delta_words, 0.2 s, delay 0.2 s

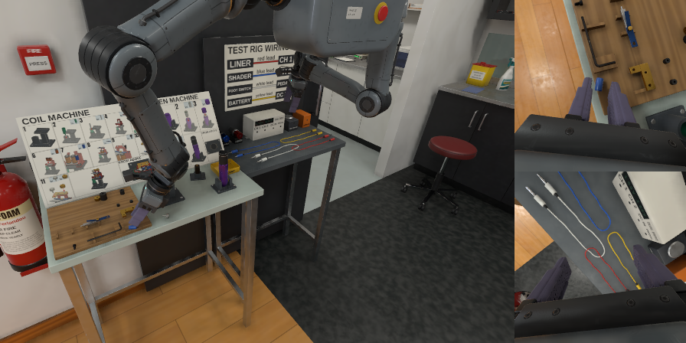R 166 425 1307, -17 98 11, -17 -14 97, 94. L -332 589 689, -57 82 -10, -18 0 98, 27. Base. Camera 1523, 2 51 86, 100 -5 0

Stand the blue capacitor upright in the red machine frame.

R right 0 L left 12 down 18 near 3 tipleft 1 B500500500
